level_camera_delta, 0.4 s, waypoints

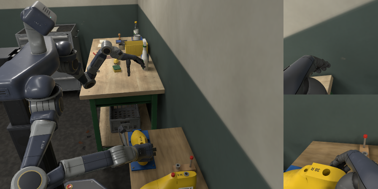R -10 742 756, -9 71 70, 99 -2 15, 44, tips 15 16 124, 20 74 125, 4 76 125, -12 76 121, -27 71 109. L -45 576 1284, 34 93 -9, -81 25 -53, 96, tips 15 12 123, 21 -106 124, 4 -106 125, -13 -107 122, -28 -104 102. Base. Camera 823, -1 51 86, 100 2 0

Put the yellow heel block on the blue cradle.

R500511500500500500486t503540486i500475493m501487497r500495499l500501500 L500500500500500500500 B500501500
